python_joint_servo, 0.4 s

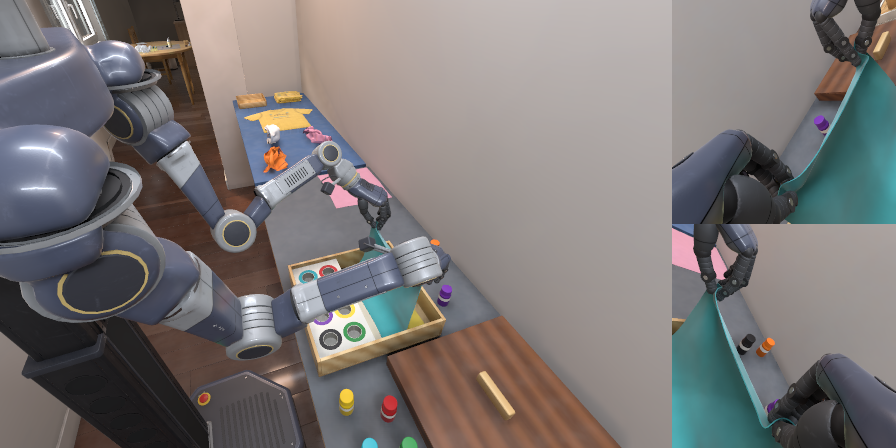R joints -21 29 31 85 20 -77 -48, 575 -113 200, 13 10 -99, 77 61 16, 0, tips 12 40 122, 21 48 125, 3 47 126, -13 47 122, -27 49 109. L joints -34 33 50 84 12 -77 -54, 576 105 193, 13 -10 -99, -78 60 -17, 0, tips 16 -44 123, 22 -58 126, 4 -53 125, -13 -50 122, -27 -52 109. Torso joints 723. Base. Camera 224 -499 750, 28 73 -63, 93 -37 -1
right.servo_j([-0.368, 0.498, 0.538, 1.476, 0.346, -1.351, -0.839])
right.gripper.move(0.000)
right.move_thumb(0.012, 0.040, 0.122)
right.move_index(0.021, 0.048, 0.125)
right.move_middle(0.003, 0.047, 0.126)
right.move_ring(-0.013, 0.047, 0.122)
right.move_little(-0.027, 0.049, 0.109)
left.servo_j([-0.601, 0.579, 0.877, 1.463, 0.210, -1.347, -0.949])
left.gripper.move(0.000)
left.move_thumb(0.016, -0.044, 0.123)
left.move_index(0.022, -0.058, 0.126)
left.move_middle(0.004, -0.053, 0.125)
left.move_ring(-0.013, -0.050, 0.122)
left.move_little(-0.027, -0.052, 0.109)
torso.move(0.723)
base.move(0.000, 0.000, 0.000)

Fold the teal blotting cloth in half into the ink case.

right.servo_j([-0.368, 0.506, 0.548, 1.404, 0.337, -1.289, -0.860])
right.move_thumb(0.020, 0.070, 0.106)
right.move_index(0.018, 0.027, 0.114)
right.move_middle(0.005, 0.036, 0.119)
right.move_little(-0.028, 0.049, 0.109)
left.servo_j([-0.570, 0.596, 0.866, 1.374, 0.206, -1.294, -0.984])
left.move_thumb(0.017, -0.056, 0.118)
left.move_index(0.021, -0.047, 0.122)
left.move_middle(0.004, -0.049, 0.122)
